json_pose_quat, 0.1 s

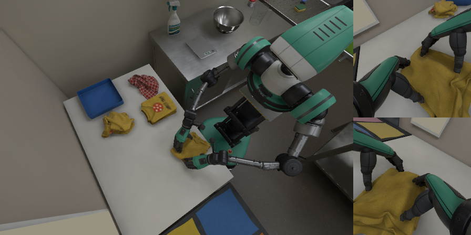R 560 -46 845, -7 31 -95, 97 24 1, 96, tips 16 -12 123, 21 105 124, 4 106 125, -12 106 122, -28 104 102. L 561 52 842, -8 -32 -94, -97 25 -1, 96, tips 15 12 123, 21 -106 124, 4 -106 125, -12 -106 122, -28 -103 103. Base. Camera 830 161 1916, -28 -34 -90, -83 55 5
{"right": {"position": [0.560, -0.046, 0.845], "rotation": [0.126, -0.608, -0.777, -0.103], "gripper": 0.096, "thumb": [0.016, -0.012, 0.123], "index": [0.021, 0.105, 0.124], "middle": [0.004, 0.106, 0.125], "ring": [-0.012, 0.106, 0.122], "little": [-0.028, 0.104, 0.102]}, "left": {"position": [0.561, 0.052, 0.842], "rotation": [0.130, 0.605, -0.779, 0.105], "gripper": 0.096, "thumb": [0.015, 0.012, 0.123], "index": [0.021, -0.106, 0.124], "middle": [0.004, -0.106, 0.125], "ring": [-0.012, -0.106, 0.122], "little": [-0.028, -0.103, 0.103]}, "base": [0.000, 0.000, 0.000]}

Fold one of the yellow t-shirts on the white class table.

{"right": {"position": [0.556, -0.047, 0.843], "rotation": [0.131, -0.608, -0.776, -0.099], "thumb": [0.015, -0.013, 0.123], "index": [0.021, 0.106, 0.124], "middle": [0.004, 0.105, 0.125], "ring": [-0.013, 0.104, 0.122]}, "left": {"position": [0.558, 0.053, 0.840], "rotation": [0.133, 0.605, -0.778, 0.102], "middle": [0.004, -0.105, 0.126], "little": [-0.028, -0.104, 0.102]}}
